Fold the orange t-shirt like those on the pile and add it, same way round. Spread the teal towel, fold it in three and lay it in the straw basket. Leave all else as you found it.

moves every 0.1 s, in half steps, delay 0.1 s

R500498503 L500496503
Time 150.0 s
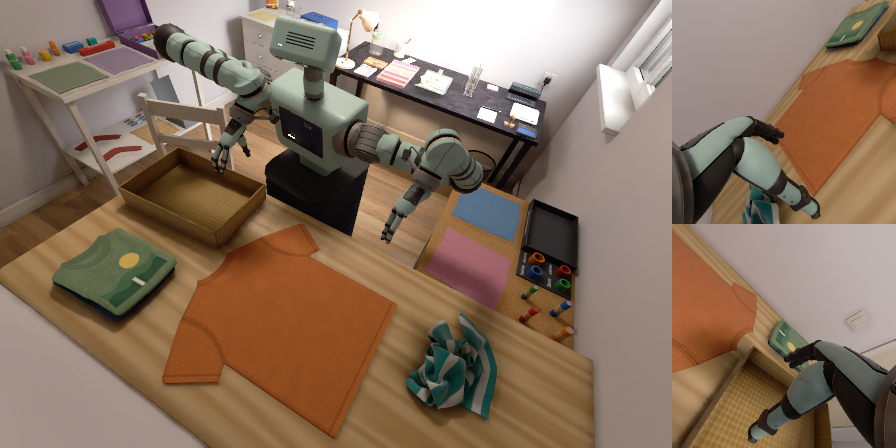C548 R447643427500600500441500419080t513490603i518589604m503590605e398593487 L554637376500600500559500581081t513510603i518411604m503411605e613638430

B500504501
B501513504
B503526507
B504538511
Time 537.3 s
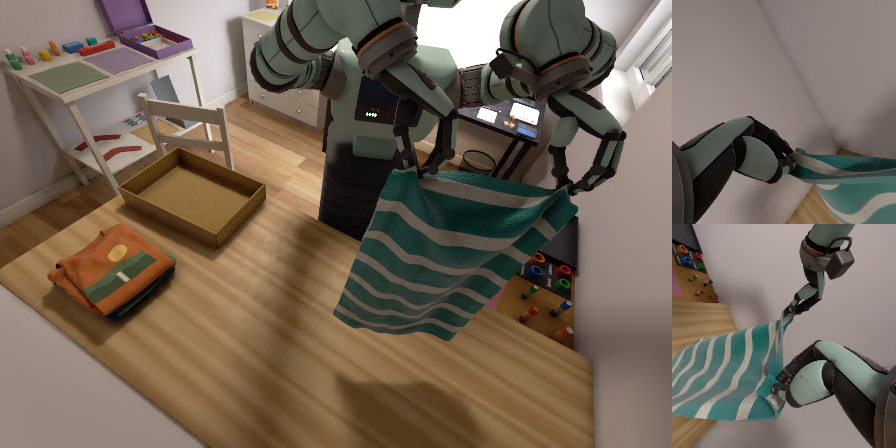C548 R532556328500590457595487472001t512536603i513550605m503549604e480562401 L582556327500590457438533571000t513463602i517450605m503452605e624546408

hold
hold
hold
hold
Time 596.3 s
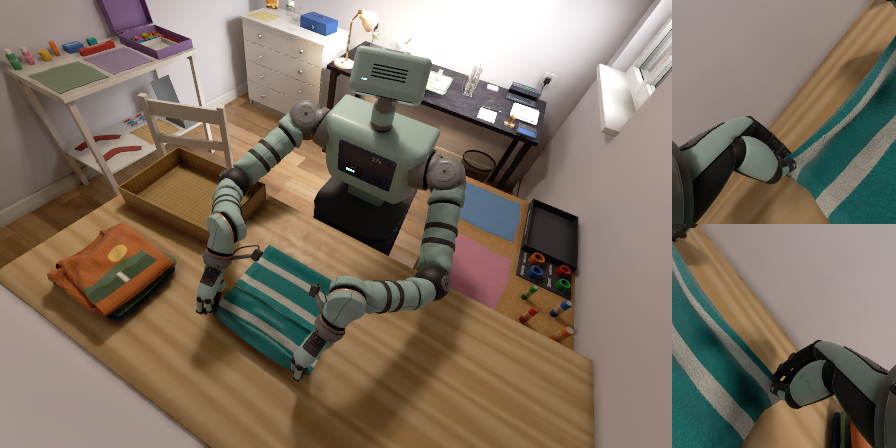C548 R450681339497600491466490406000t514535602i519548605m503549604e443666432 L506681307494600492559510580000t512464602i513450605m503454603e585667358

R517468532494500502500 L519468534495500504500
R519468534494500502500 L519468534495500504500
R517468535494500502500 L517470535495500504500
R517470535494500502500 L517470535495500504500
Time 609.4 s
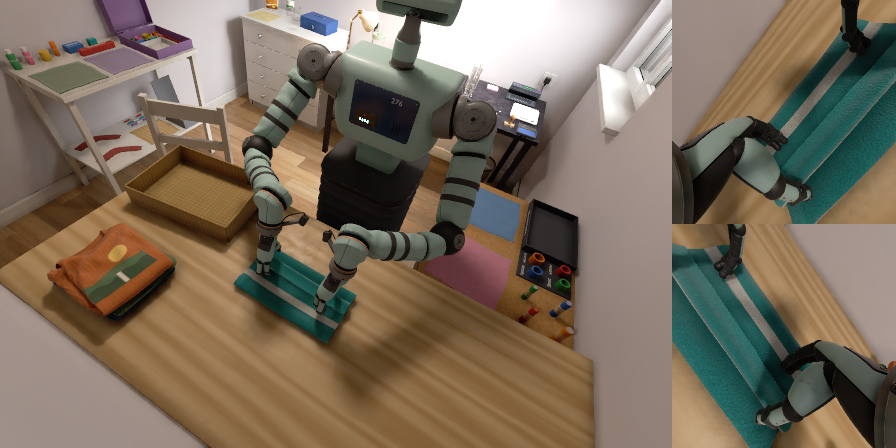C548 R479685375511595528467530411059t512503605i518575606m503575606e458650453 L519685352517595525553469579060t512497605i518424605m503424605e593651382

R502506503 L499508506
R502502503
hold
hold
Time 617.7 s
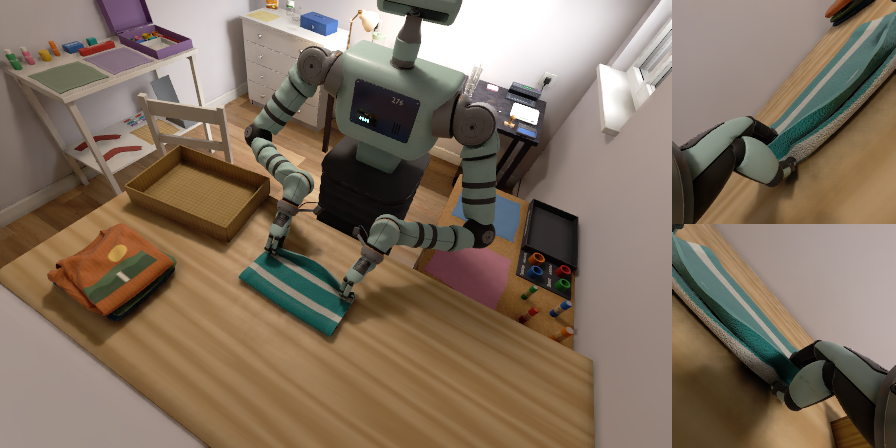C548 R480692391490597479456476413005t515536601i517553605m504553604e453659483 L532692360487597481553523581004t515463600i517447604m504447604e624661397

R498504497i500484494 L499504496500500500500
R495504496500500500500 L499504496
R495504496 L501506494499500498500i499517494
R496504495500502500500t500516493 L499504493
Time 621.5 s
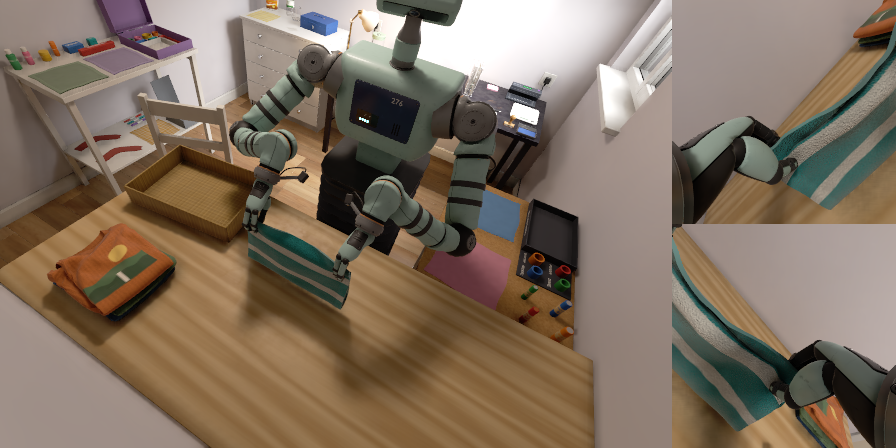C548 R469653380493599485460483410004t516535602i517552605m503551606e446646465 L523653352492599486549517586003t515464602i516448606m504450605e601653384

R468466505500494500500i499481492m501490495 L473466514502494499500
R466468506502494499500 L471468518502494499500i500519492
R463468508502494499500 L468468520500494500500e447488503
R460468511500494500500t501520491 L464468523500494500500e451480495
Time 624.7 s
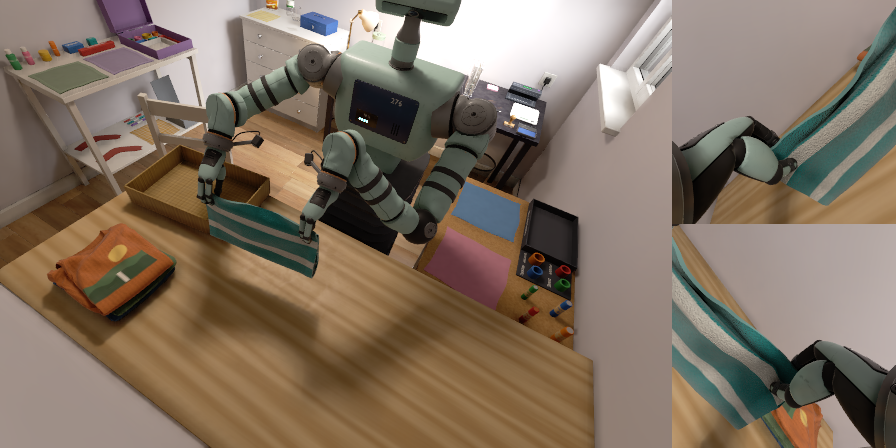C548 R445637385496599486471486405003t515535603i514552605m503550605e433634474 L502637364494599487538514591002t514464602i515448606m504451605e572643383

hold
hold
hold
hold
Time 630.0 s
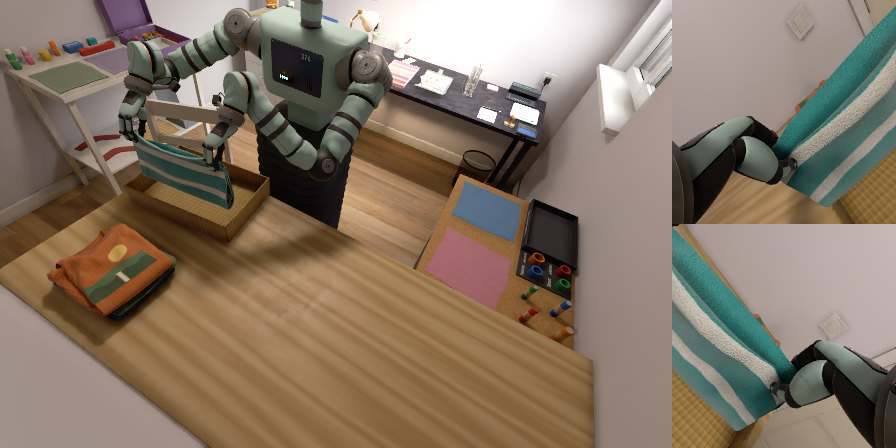C548 R382637436496599486471486405003t515535603i514552605m503550605e370634525 L439637415494599487539514591002t514464602i515448606m504451605e508643434

hold
hold
hold
hold
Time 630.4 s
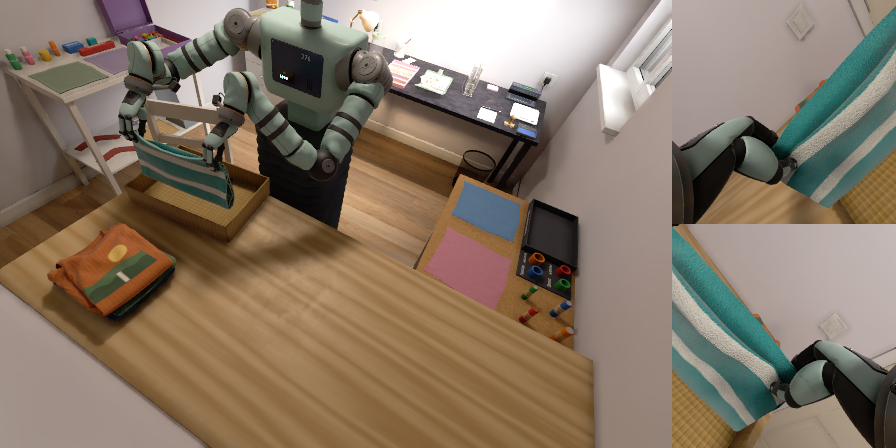C548 R382637436496599486471486405003t515535603i514552605m503550605e370634525 L439637415494599487539514591002t514464602i515448606m504451605e508643434

hold
hold
hold
hold
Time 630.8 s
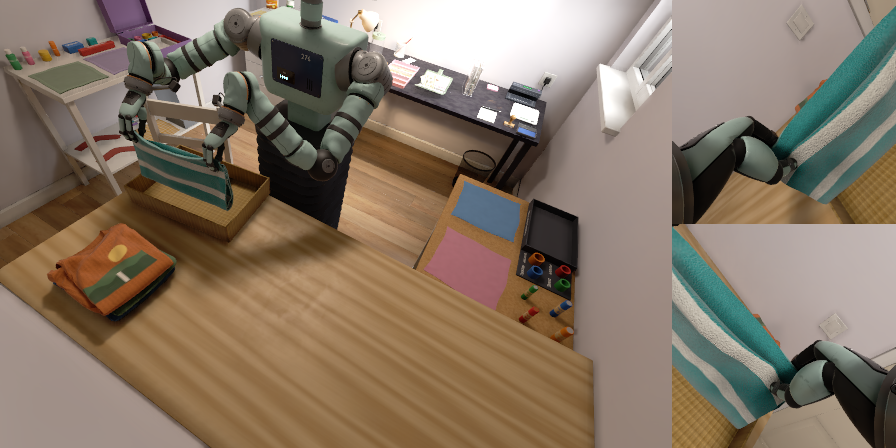C548 R382637436496599486471486405003t515535603i514552605m503550605e370634525 L439637415494599487539514591002t514464602i515448606m504451605e508643434

hold
hold
hold
hold
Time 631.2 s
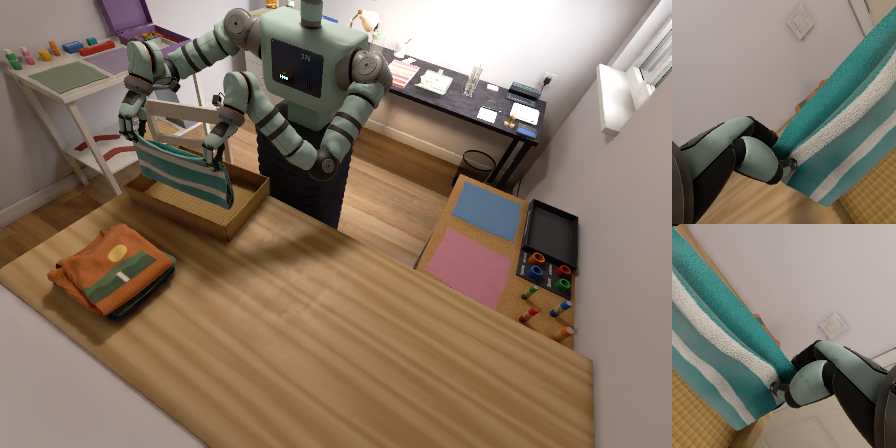C548 R382637436496599486471486405003t515535603i514552605m503550605e370634525 L439637415494599487539514591002t514464602i515448606m504451605e508643434

hold
hold
hold
hold
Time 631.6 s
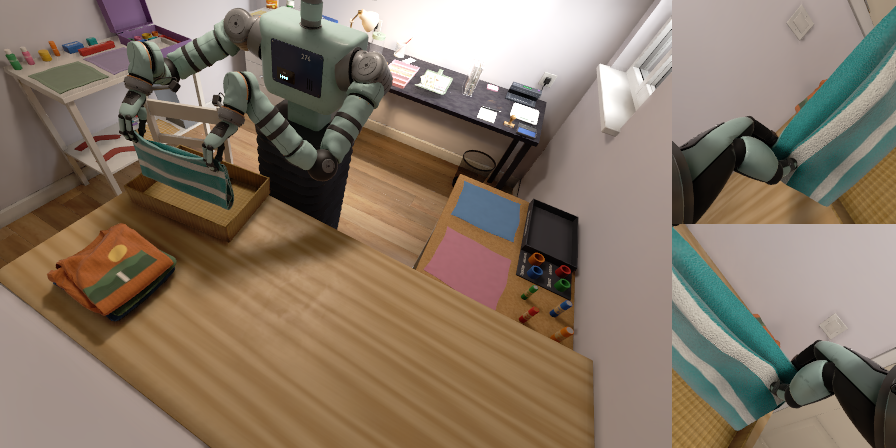C548 R382637436496599486471486405003t515535603i514552605m503550605e370634525 L439637415494599487539514591002t514464602i515448606m504451605e508643434

hold
hold
hold
hold
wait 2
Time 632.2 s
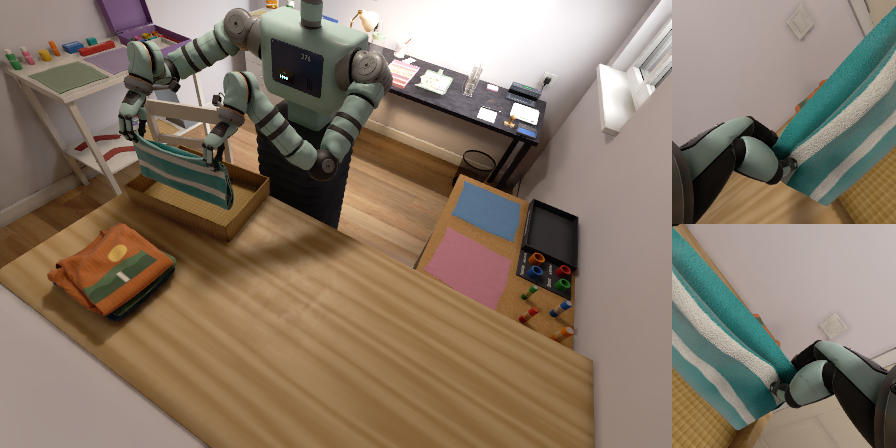C548 R382637436496599486471486405003t515535603i514552605m503550605e370634525 L439637415494599487539514591002t514464602i515448606m504451605e508643434

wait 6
R501502502 L501502502
R498510501 L500510500e512488483
R494516499502500499500 L497516500502500499500e516482475
R493520498503500500500 L494522499e512486483
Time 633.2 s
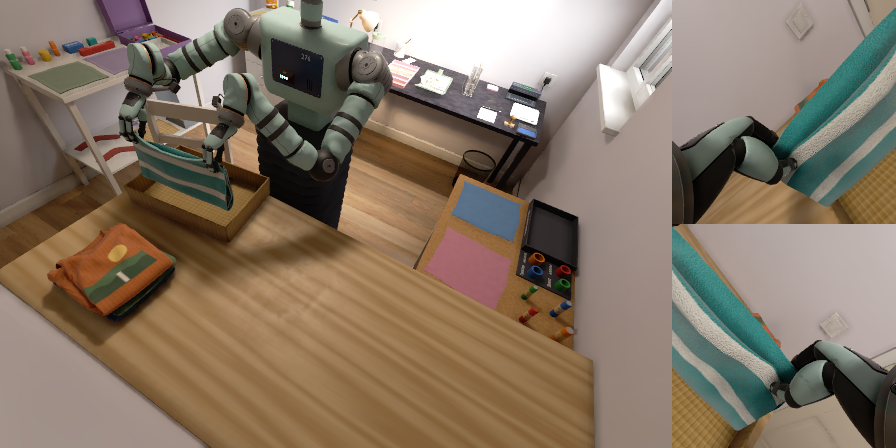C548 R381639436496599486471486405003t515535603i514552605m503550605e370634526 L438639415494599487539514591002t514464602i515448606m504451605e509642432

R493524498503500500500 L492524499503500500500e507494492
R493524501 L494522499504500499500e505498496
R496520501502500499500 L496520501
R497516500 L496516501
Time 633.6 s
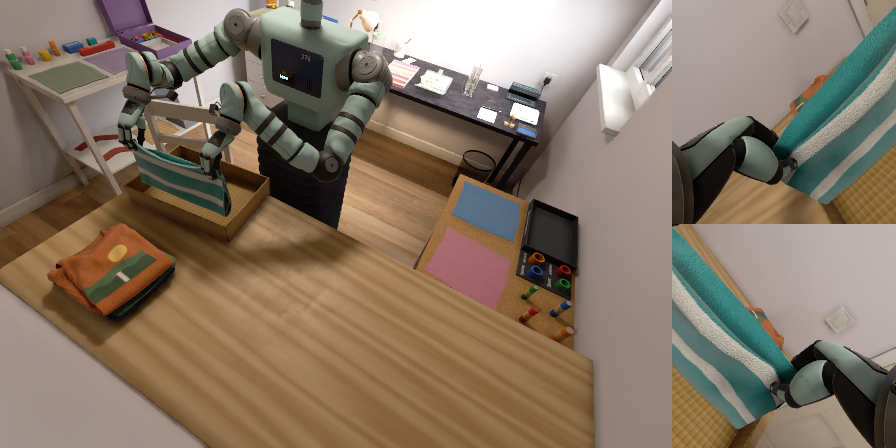C548 R379645436497599488471488405003t515535603i514552605m503550605e371637527 L436644414496599489539511592002t514464602i515448606m504451605e511641430

R497514500501500502500 L497512500
R498508501501500502500 L500508500502500499500
hold
R503496500
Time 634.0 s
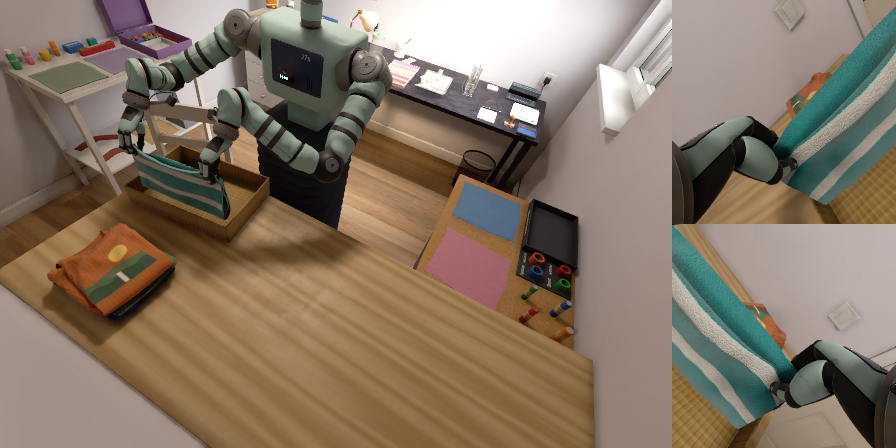C548 R378648435497599490472489405003t515535603i514552605m503550605e372638528 L435648414496599490539511592002t514464602i515448606m504451605e512641430

R503496500
hold
hold
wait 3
R503504500 L503506500
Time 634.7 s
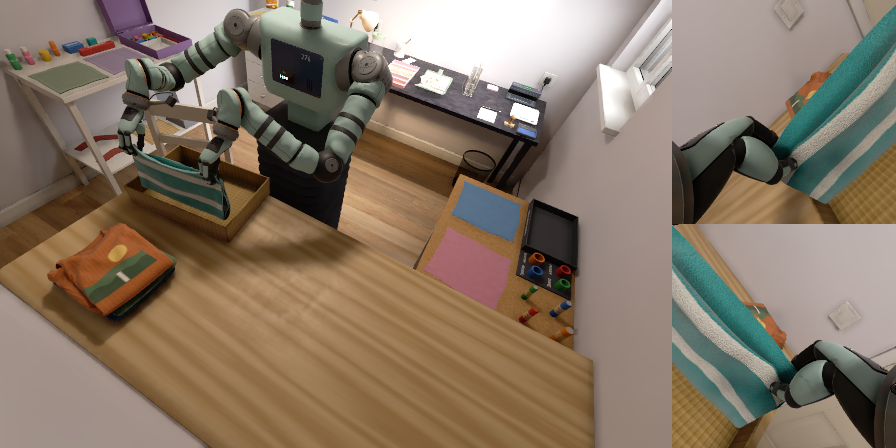C548 R378648435497599490472489405003t515535603i514552605m503550605e372638528 L435648414496599490539510592002t514464602i515448606m504451605e512641430

R503514500502500499500 L503514500
R502522499 L503522500
R502528499503500500500 L502528499503500500500
R503530500 L503530498
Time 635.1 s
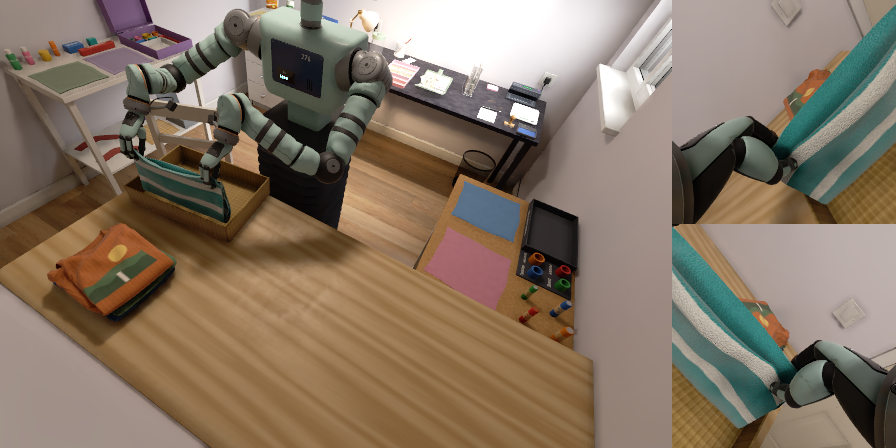C548 R377654435498600491472491405003t515535603i514552605m503550605e373641528 L434654414497600491539509592002t514464602i515448606m504451605e513642430

R503528500503500500500 L504528499502500499500
R503526500 L504526502502500499500
R504524502502500499500 L504524502504500499500
R504522505504500499500 L504522505504500499500e506502498
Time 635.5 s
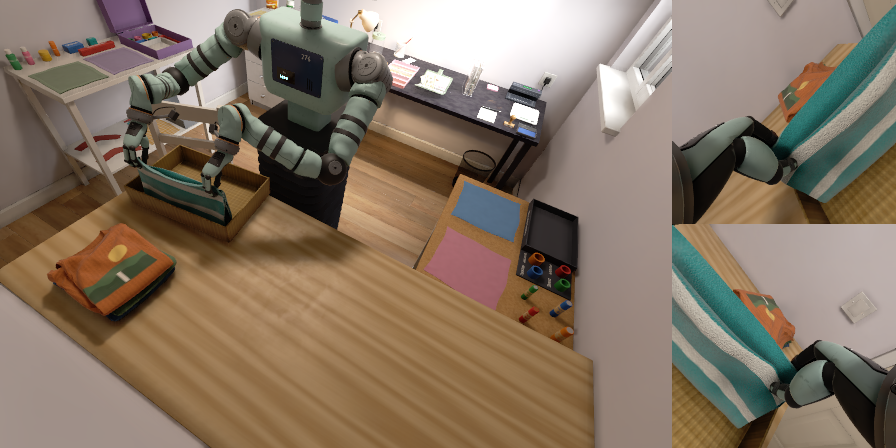C548 R378661435498600493472493404003t515535603i514552605m503550605e375643529 L435660414498600493539507592002t514464602i515448606m504451605e515644431

R505520509504500499500 L506520511504500499500e506502501
R508516517504500499500 L509518518506500498500
R512516526506502498500 L511516524506500498500
R513516530506502498500 L512516529506500498500
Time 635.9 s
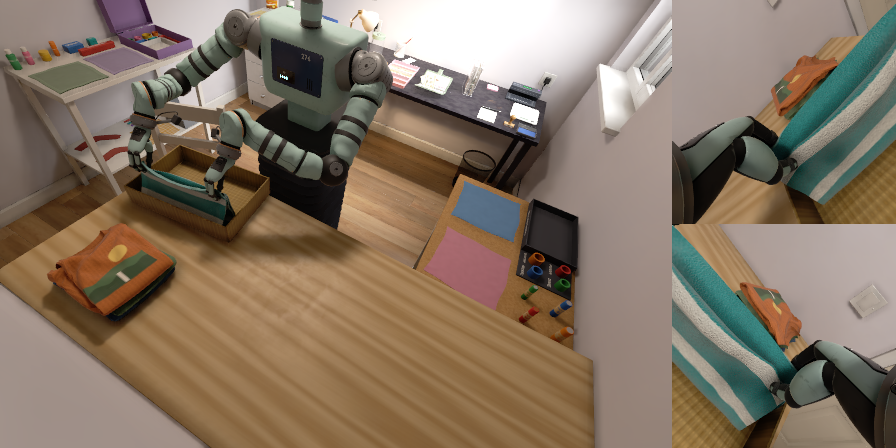C548 R379666438500600497471497404003t515535603i514552605m503550605e376645532 L436665417499600497539503592002t514465602i515448606m504451605e516646432

R512516529504500499500 L513516530506500498500
R512516526504500499500 L512518526
R511516524506500498500 L513518523503498498500
R510518523 L513518523506498498500
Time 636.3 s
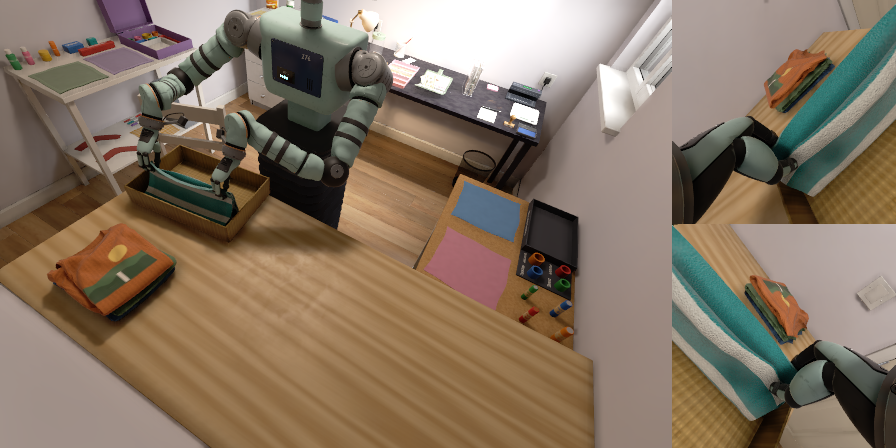C548 R381669444500600500471500404003t515535603i514552605m503550605e376646536 L438669423500600500539500592002t514465602i515448606m504451605e517649435

R510518523504500499500 L510518523
R511518524504500499500 L510518523503500498500i501519492
R511518524504500499500 L511518524503500498500
R512518521504500499500e508512514 L511518524504500499500
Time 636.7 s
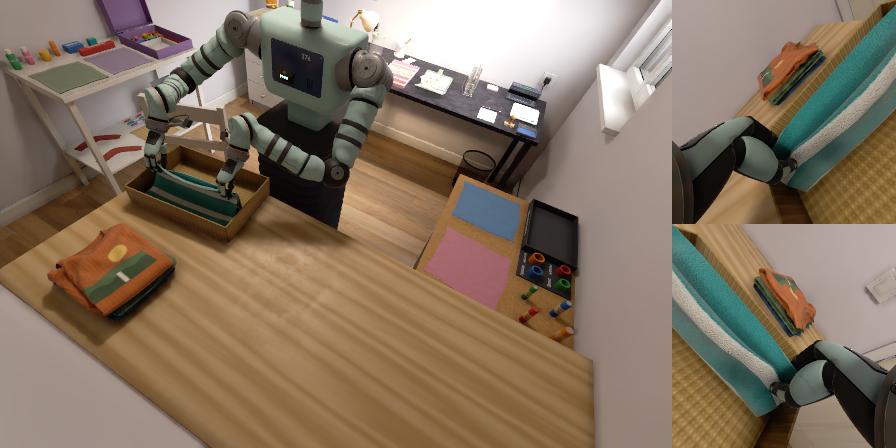C548 R383674449502600503471503404003t515535603i514552605m503550605e376647540 L440674428502600503538496592002t513465602i513449605m504451605e519652438

R510518520504500499500 L512518521504500499500e510508503
R509518521504500499500 L510520520503500498500
R509520521 L509520518503500498500
R510522520503500500500 L510522520
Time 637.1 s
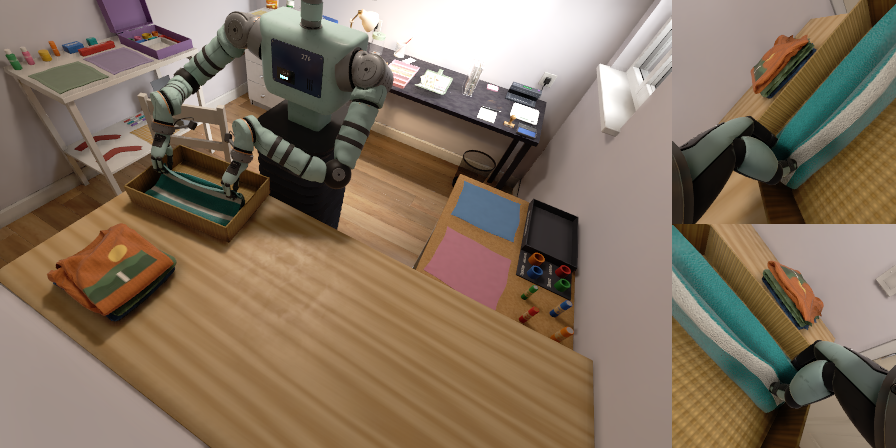C548 R385680454502600506471507404003t515535603i514552605m503550605e378650545 L442680433503600506538493592002t513465603i513449605m503451605e520655440

R510522520504500499500 L510522520503500500500
R509520518 L509522518504500499500
R508522517503500500500 L509522518
R507520515 L509520515
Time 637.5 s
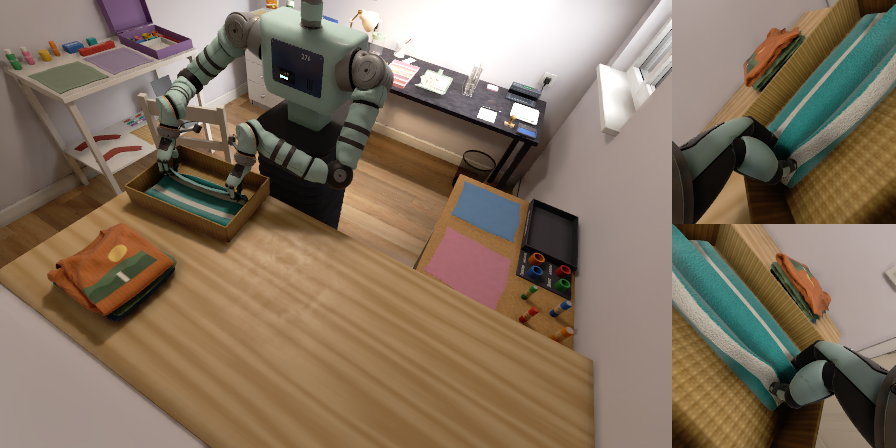C548 R386686458503600509472509405003t515535603i514552605m503550605e380651549 L443685437504600508538491592002t513465603i513449605m503451605e522658443

R505518514502500499500 L507518512503500500500
R506514511 L505514509
R505508506 L505508506
R504504505
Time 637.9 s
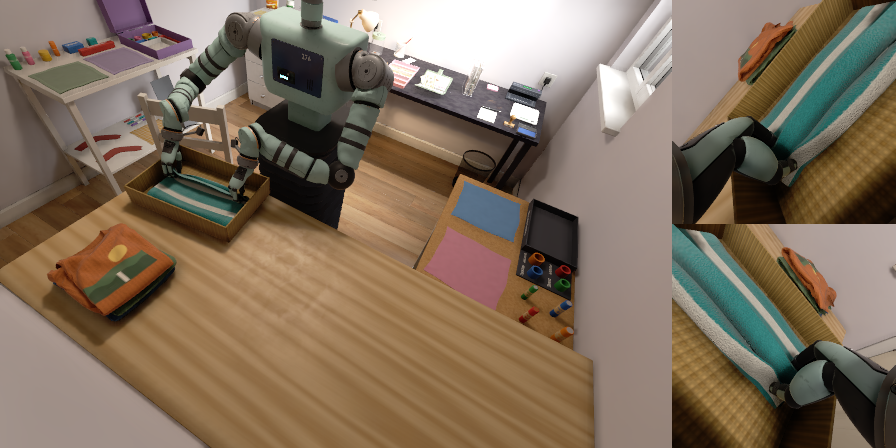C548 R387689460503600509472510405003t515535603i514552605m503550605e381652551 L444689439504599509538490592002t513465603i513449605m503451605e524659444

R502502503
hold
hold
Ri503482493
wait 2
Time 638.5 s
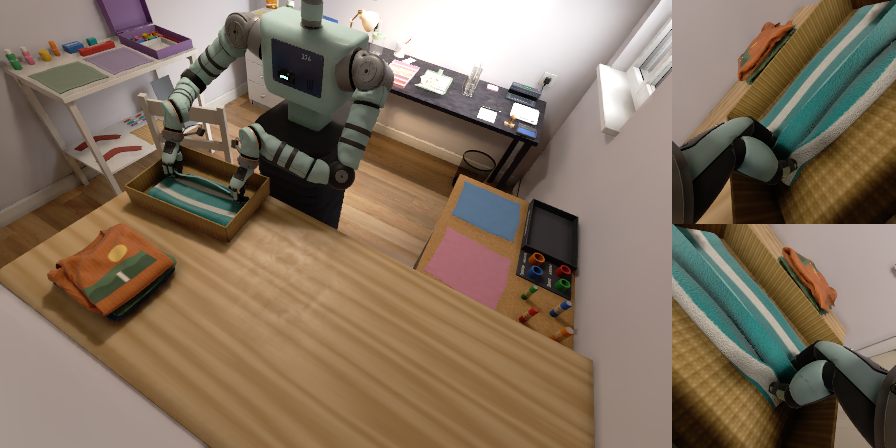C548 R387689460503600509472510405003t516534603i515552605m503550605e381652551 L444689439504599509538490592002t513465603i513449605m503451605e524659444

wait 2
R503500500503500500500 L504500502502500499500
Lt502481491i503518493
R502500503503500500500t498515493i501486495m500493497 L501500502502500499500t501486494i503515494m500506497
R504500505504500499500t497502499i501494498m500499499 L502500503503500498500t500499500i503507498m500501499
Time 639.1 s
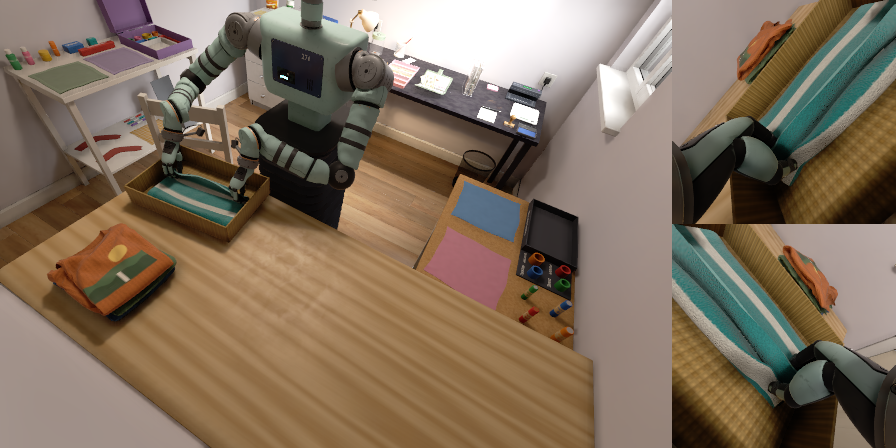C548 R387689460503599510472511405004t517534603i516551605m503550605e381652551 L444689439504599510538489592003t513465603i514449605m504451605e524659444

Rt496492501i501501500m500503500 L504498505504500499500t499508502i503499500m500496500
R504498505504500499500t495492501 L504498505504500499500t498508502m500497500
R505498506504500499500t495489501i501505500m500506500 L504498505t498512501i502494500m500494500
R505498506504500499500t496493500i501503500 L504498505502500499500t498507500i502497500m500497500
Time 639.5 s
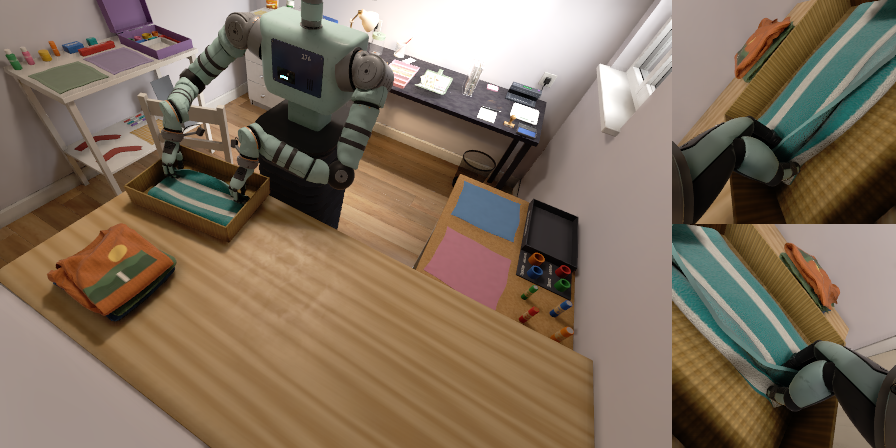C548 R387689461504599513472513405012t514528604i517553605m503552605e381652550 L445689440505599513538486591010t514471604i517448605m503448605e523659444

R505498506504500499500t499492500i501508500m500509500 L503498508504500499500t499509500i502492500m500492500
R505498506503500498500t501498500i500505500m500506501 L505496509504500499500t500501500i501495500m500495500
R506498508503500498500t501495500i500509500m500510501 L506496508504500499500t501505500i501490500m500490500
R506496508504500499500t501498500i500506500 L505496506t501501500i500494500m500494500e499496496
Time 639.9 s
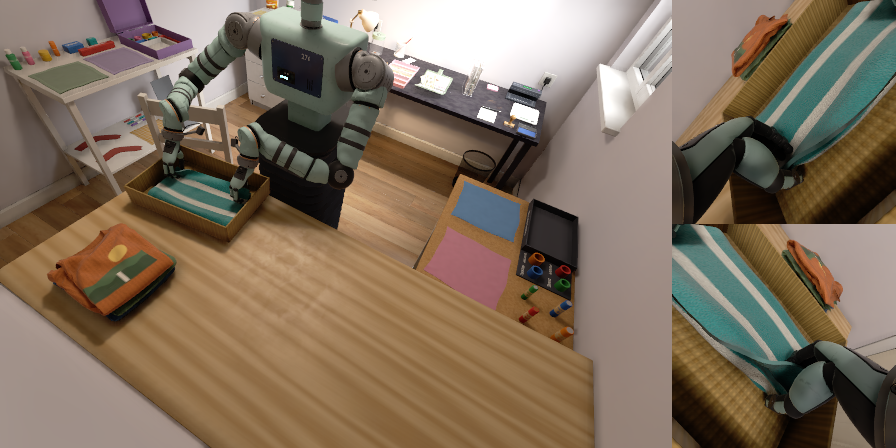C548 R388689462505599515472516405027t512520604i518560605m503559605e380651550 L445689441507599515538483591026t512480605i519441605m503441605e523660445

R506496508506500498500t500495500i501508500m501509500 L503496508503500498500t500505500i500491500m500491500e498492491
R506496508506498498500t500497500 L503496508506500498500t500503500i499494500m500494500e497492492
R507492509509498498500 L506492511508500497500t500503500i499495500e498494491
R508488514509500498500i500499500m500500501 L507486512508500497500t500501500i499498500e495494491
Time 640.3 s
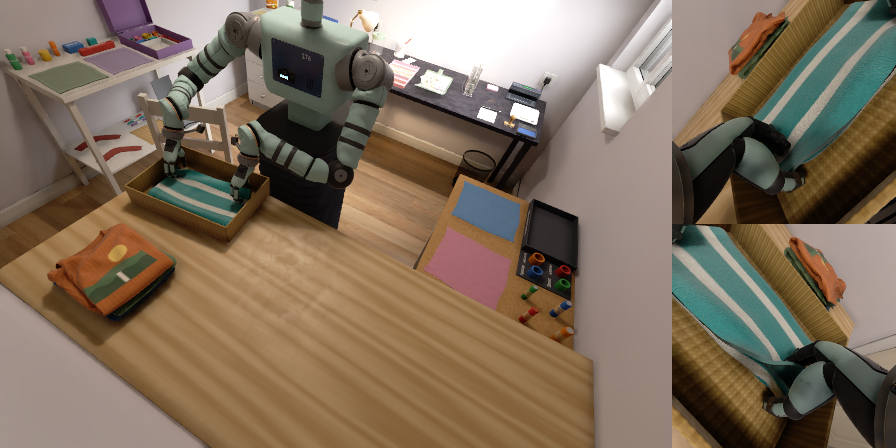C548 R388688464506598518472519406038t512516604i518567605m504567605e379650550 L445688443508598518537480591037t513483605i518434605m503434605e523659444

R509486515508500497500t501504500m499499500 L508484514508500497500t500497500i500498500m500498500e495492491
R508482514508500497500t501512498i499492499m499496499 L508482514506500498500t501489498i500506500m500503500e495490491
R507480512t500501500i500496500m500496500 L507482515504500499500t502480495i500513498m500507499e497490490
R507482512503500500500i500496500m500495500 L507482512t502481494i499514498e496490488
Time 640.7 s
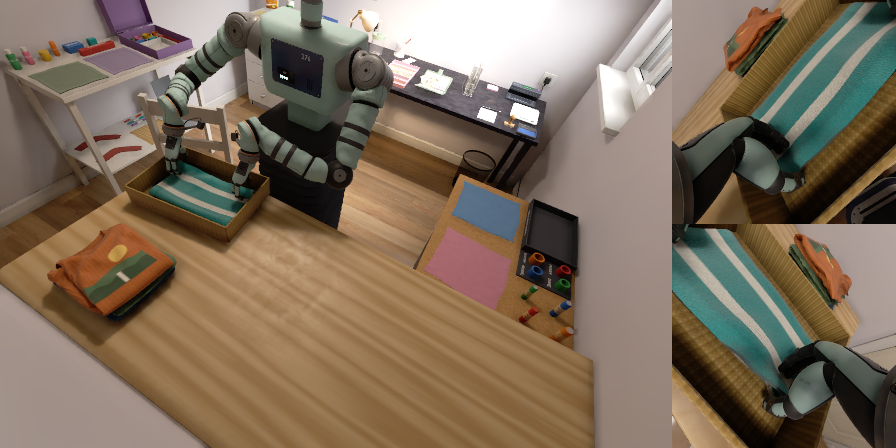C548 R390686467508597524473525407035t513519604i518566605m503567605e377648550 L447685446510597523537475589037t513481604i518432605m503431605e522657442

R506484511t500496501i500501501m500499501 L505482509502500499500t499508501i500501500m500502500
R505484506502500499500t501509499i500495500m500498500 L503484508m500501501
R504486505502500499500t502519495i499489498m500496498 L505488506
R504490505t500498500i500498500m500498500 L505490504i500498501m500502501
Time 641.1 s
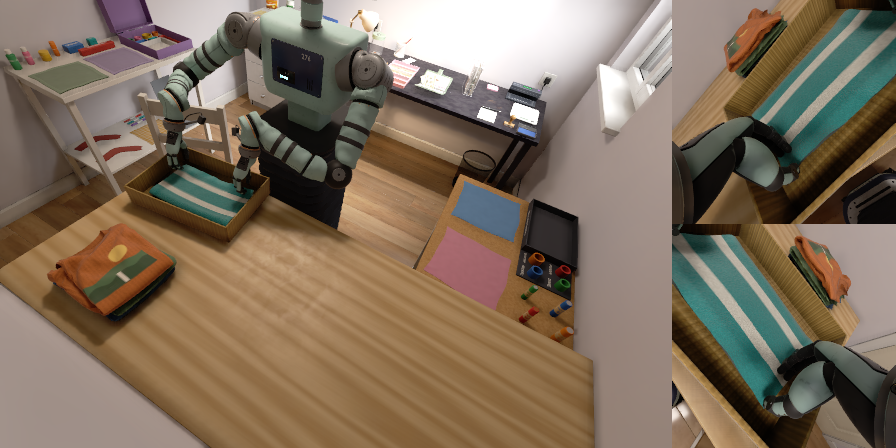C548 R390682469508596526473527408031t513520604i518563605m504564605e376646551 L447682448511596525537473589025t513476603i518440605m503437604e521656441

hold
hold
R503496500
Ri500501500 L501498502
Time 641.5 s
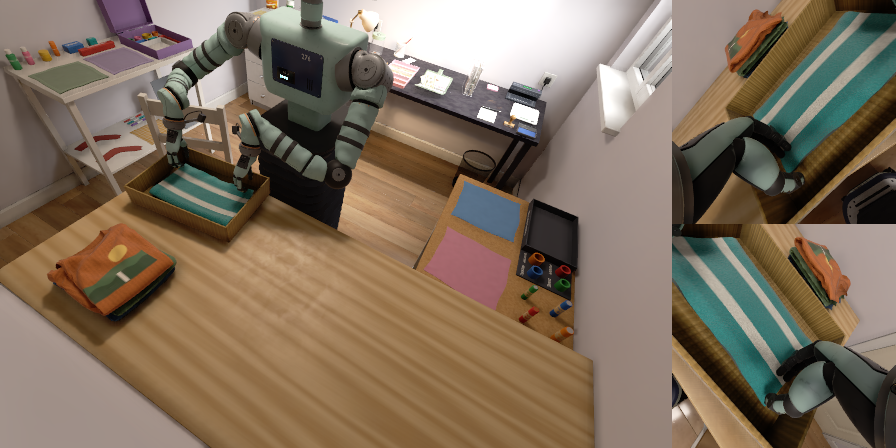C548 R391682470508596526473527408029t513520604i518560605m504562605e375645551 L448681448511596525537473589032t512483604i518438605m503439605e521656441

R501496502 L501496502
R501488502 L504488502e498492491
R504478502498500501500 L504480502498500501500e497482480
R504468502496500501500 L503470500497502502500e493468468
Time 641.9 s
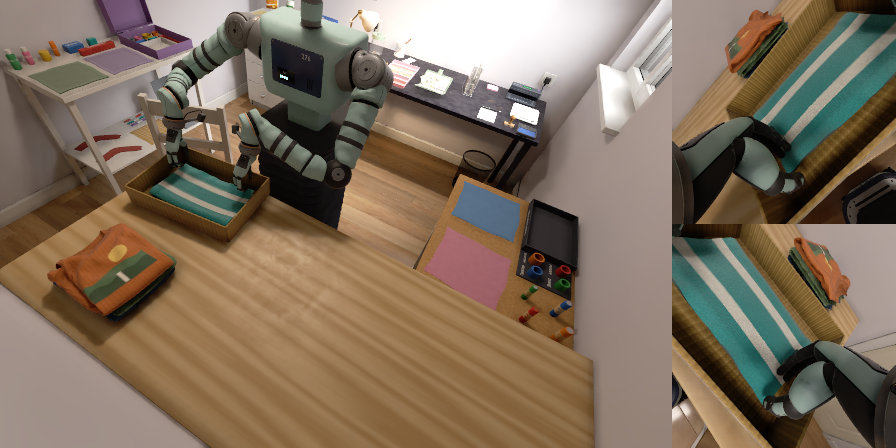C548 R390681470508596526473527408031t513518604i518561605m504562605e375645551 L448680449511596525537473589032t512483604i518438606m503439605e521655440

R503462500494500502500 L503460500494500502500e489456460
R503458500492500503500 L502456503492500503500e486448455
R501456502490500503500 L502458503491500505500e486444455
R503456500490500503500 L503458500491500505500e485438458
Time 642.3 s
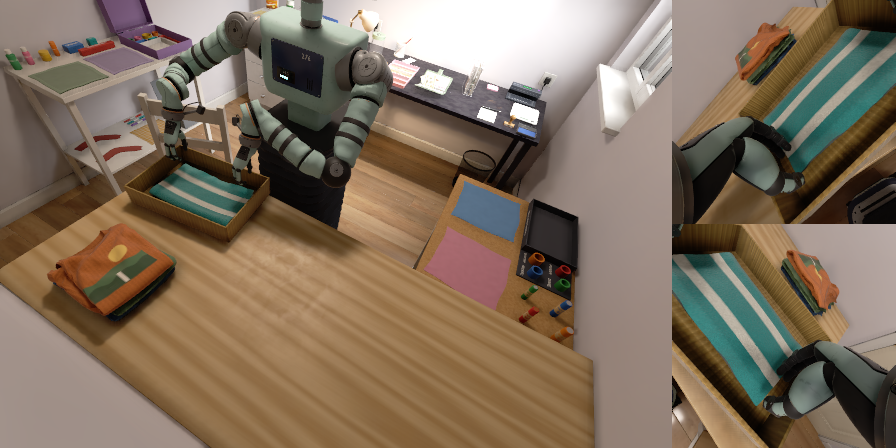C548 R390673470506597522472523407031t513518604i518561605m504562605e373642551 L448673449508598520538478590032t512483604i518438606m503439605e518646432

R503458500490500503500 L502456499491500505500e485434461
R503462500490500503500 L502462499492500503500e484436467
R502466499490500503500 L503468500492500503500e485440471
R502474499 L503474500494500502500e490452480
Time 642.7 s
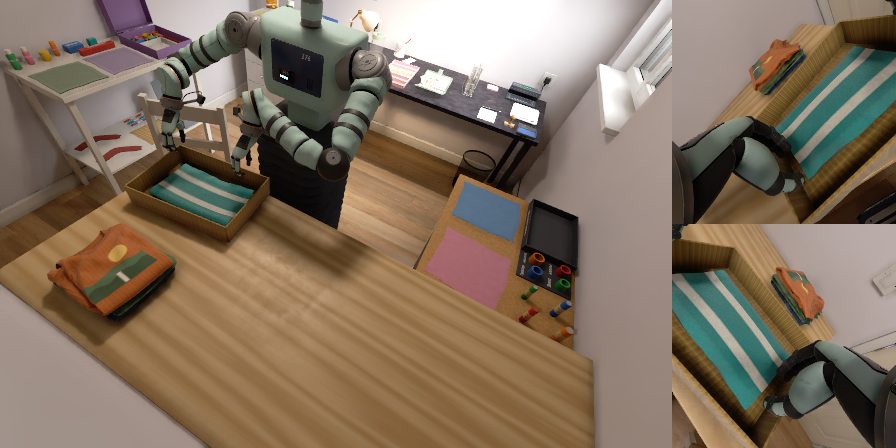C548 R390665469504599513472514405031t513518604i518561605m504562605e371639553 L447665448505599513538486591032t512483604i518438606m503439605e515632423

R503482500496500501500 L502480499496500501500e493466488
R503490500
hold
hold
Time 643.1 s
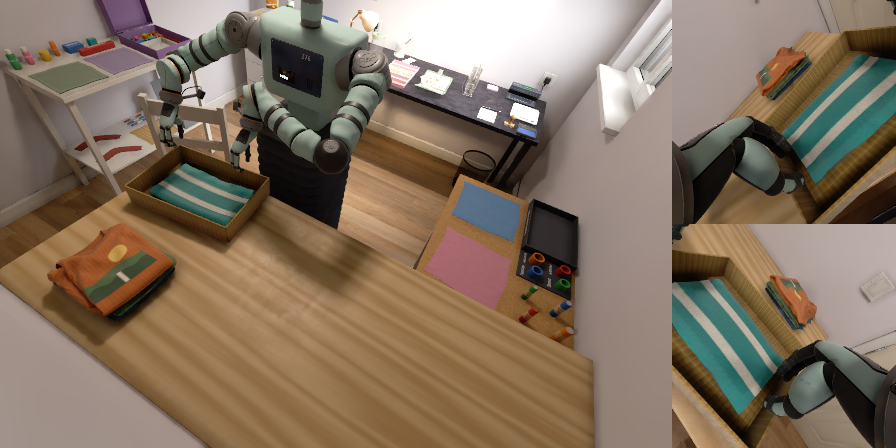C548 R390661469503599510472510405031t513518604i518561605m504562605e371638553 L447661448504599509538490592032t512483604i518438606m503439605e513624420

R499496486495500504500 L497496487494500502500t500499500i500502500m500501500e501490494
R494496469488500504500t500502500i500498500m500497500 L489498473488500504500t500498500i500503500m500502500e499484493
R488500456482502506500t500506499i500497499m500498499 L482500461483502508500t501494499i500504499m500502499e504500499
R487502447478502507500t500501500i500498500m500498500 L478502452480502510500t500499500i500503500m500502500
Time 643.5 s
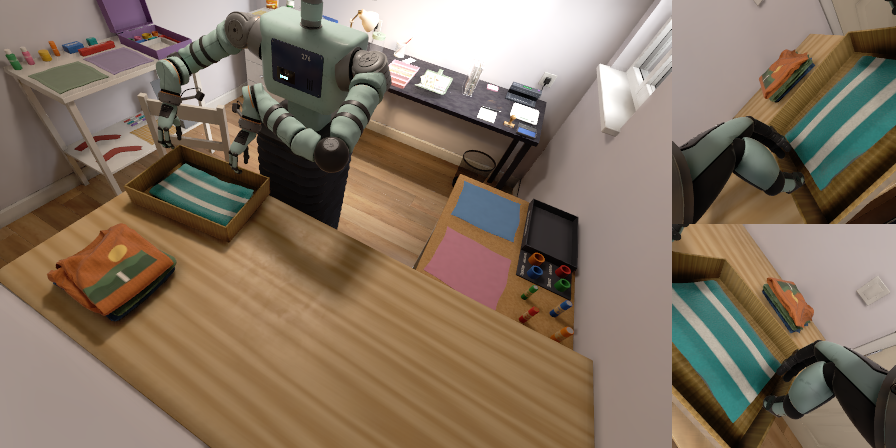C548 R389661465502600505472506404031t513518604i518561605m504561605e371640551 L446661444503600505538495592030t512482604i518440606m503440605e513622419

R487504447476502508500t500502500i500499500m500499500 L476504450477502510500t500497500i500503500m500502500
R488508449475502510500t501509498i500494499m500496499e532542485 L478508452476502511500t501491498i500507498m500504499
R488510451475502510500t500502500i500497500m500496500 L480510458476502511500t500498501i500502500m500503500
R488512456473502508500t500503500m500498500 L481512459476502511500t500496499i500503499m500502499
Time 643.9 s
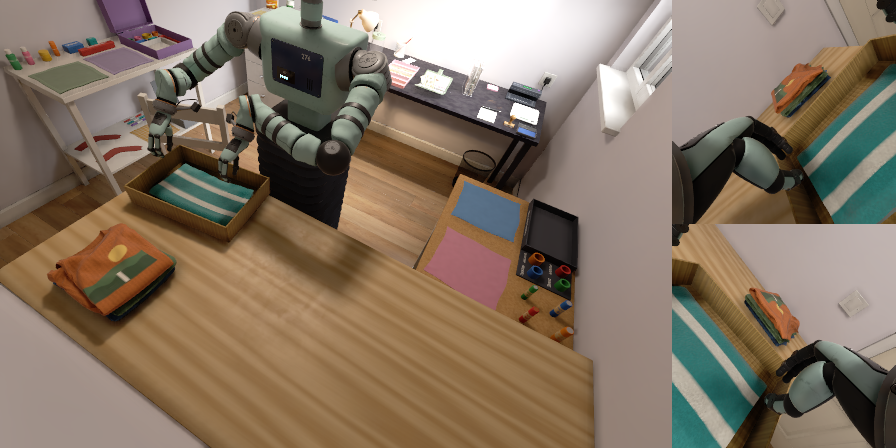C548 R385663453496599488470488405023t513522604i518558605m504559605e377648547 L440662433495599488539512591022t513478604i518444605m503442605e515625420

R489514460473502508500t500509498i500494499m500497499 L483514462474502512500t499503501i500498501m500501500
R490516465475504510500t500501501i500498501m500497501 L486514465476500511500t500499500i500501500
R493518468478502507500t500502500i500498500m500498500 L488518469480500510500t501491498i500505499m500503500
R494524472482500506500t500496502i500501501m500500501 L489524470483502508500t500498501i500502501m500503501
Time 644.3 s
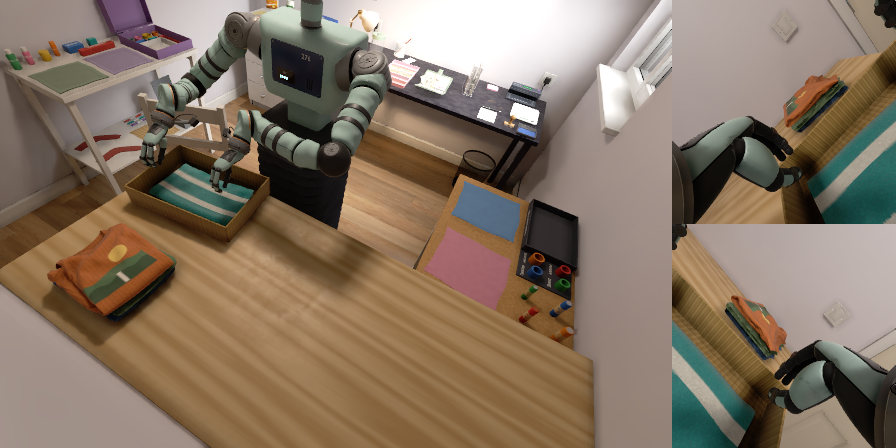C548 R382667442489594468470466411012t513529603i518553605m504554605e384656547 L434666422487594469538534586018t513475604i518446605m503445605e515626420

R495534474486500505500t500499500i500499500m500499500 L491532472488502507500t500496499i500502500m500501500e496496501
R496540475488500504500t500505499i500495499m500498499 L492540476489502506500t499503501i500499501m500501500e494500502
R496542482490502503500t500501500i500499500m500499500 L495542481492502503500m500501500e494508505
R496542488492502503500t500505499i500497499m500498499 L496540485494502502500e495512506
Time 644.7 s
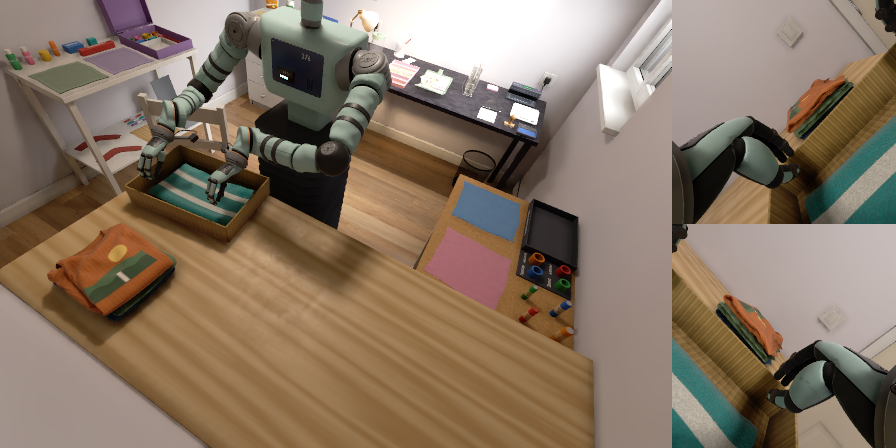C548 R380675435486590459471457415010t513529604i518551605m504553605e389660546 L432675416482590460538544582012t513472604i518448605m503447605e514627421

R499532493494500502500t500497501i500502501m500500501 L498532491495502504500e495510506
R502520496 L501522494497500502500e496506505
R502508499498500501500 L503508498498500501500
R503500500
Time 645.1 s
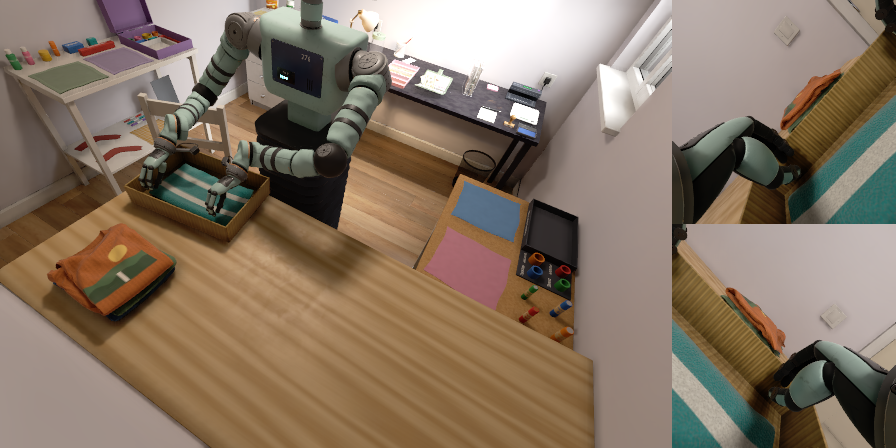C548 R379682434485589456471453416011t513528604i518552605m504553605e392662546 L431682414481588457538547580013t513473604i518448605m504448605e513629422

L503498500
hold
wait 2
R500496500
R500494500
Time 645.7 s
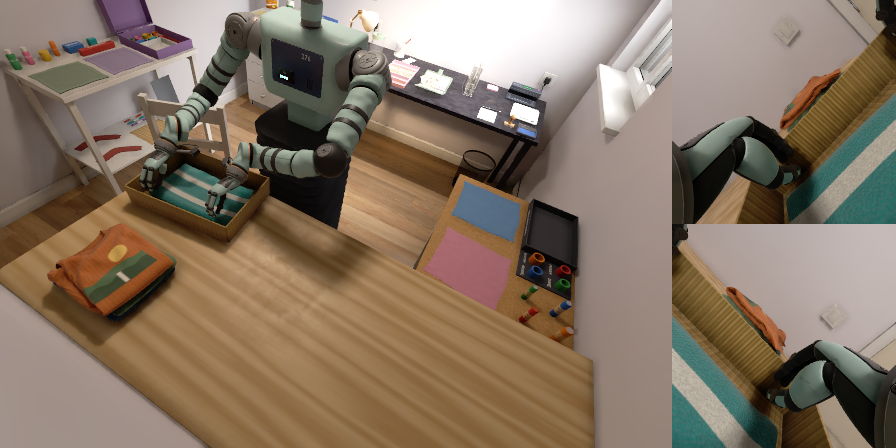C548 R379682434485588456471453417013t513527604i518552606m504553606e392662546 L431682414480588457538547580013t513473604i518448605m504448605e513629422

hold
R503496500
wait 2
R502496499 L502496499
R499496496 L499496496
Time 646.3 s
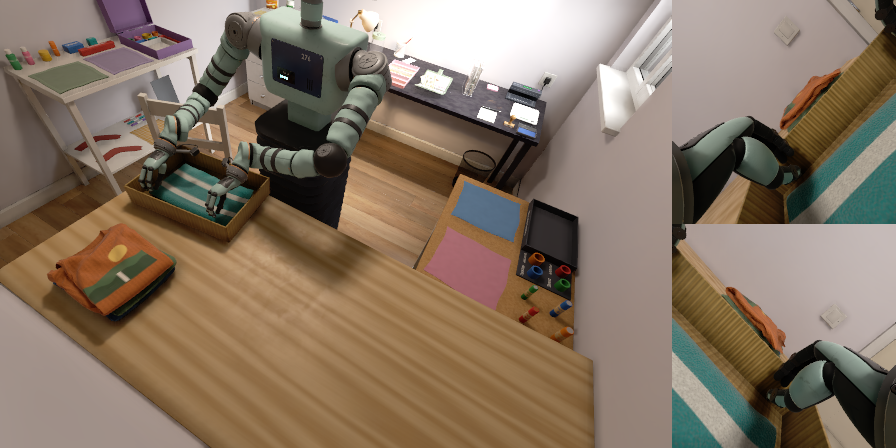C548 R379682433485588456471453417013t513527604i518552606m504553606e392662546 L431682414480588457538547580013t513473604i518448605m504448605e513629422

R499498493 L498498491
R498498491 L496498488
R497496490 L496496488
R497496490 L496496488
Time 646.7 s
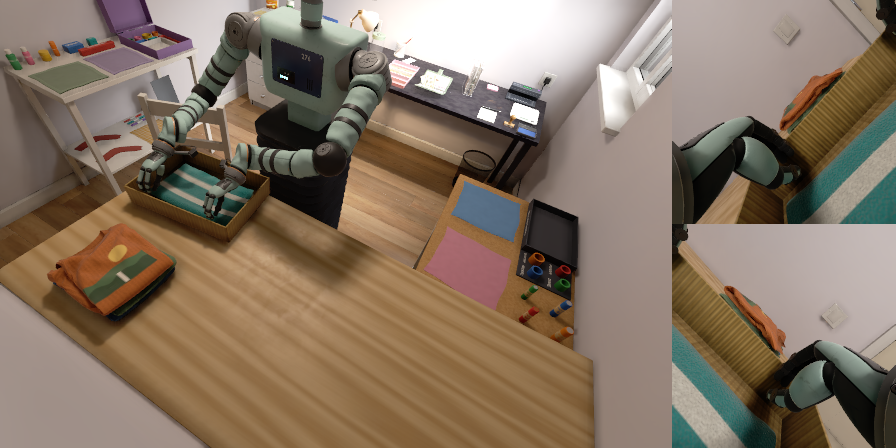C548 R378682431485588456471453417013t513527604i518552606m504553606e392661544 L430682411480588457538547580013t513473604i518448605m504448605e512628422

R498496491 L497498487
R498496491 L496498488
R497496490 L495498486
R496498488 L495498484m500498501
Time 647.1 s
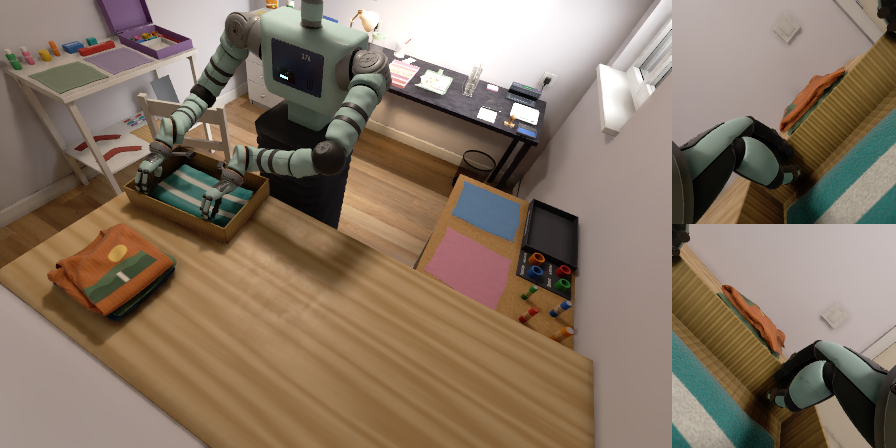C548 R377682429485588455471453417013t513527604i518552606m504552605e391661542 L428682409480588457538547580013t513473604i518448605m504449605e512627422

R496498488 L496498485
R499498488m500501500 L496498485
R498498491 L496498488m500497501e492490499
R499496493 L497498490
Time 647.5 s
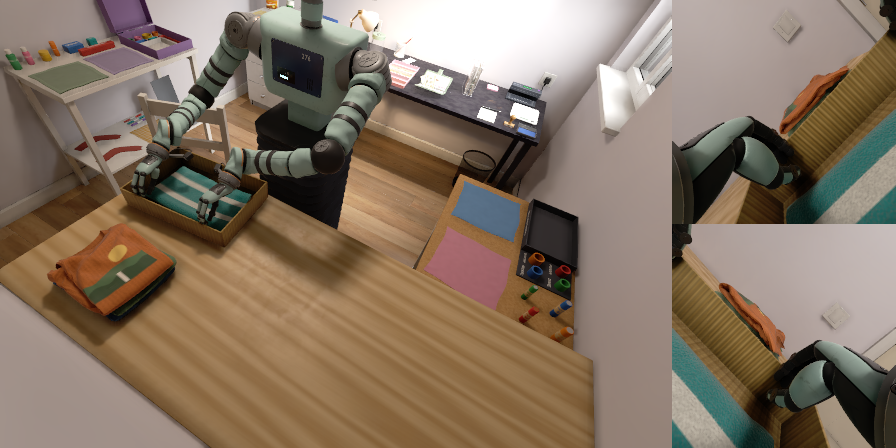C548 R376682427485588455471453417013t513527604i518552606m504552605e390660539 L427682405480588457538547580013t513473604i518448605m504449605e510625422

R499496493 L498498491
Lm500496501
R502498499m499501500 L500498497
hold
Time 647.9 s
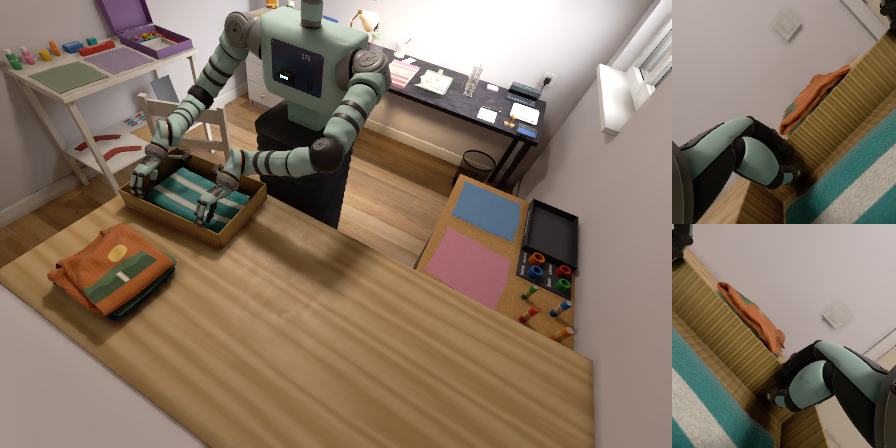C548 R375682426485588456471453417013t513527604i518552606m504552605e390660538 L426682404480588457538547580013t513473604i518448605m504447605e510625422

Lm499498501
Rm501500500
hold
R504494502 L504494502m500501500
R506484508 L506486508m501502499
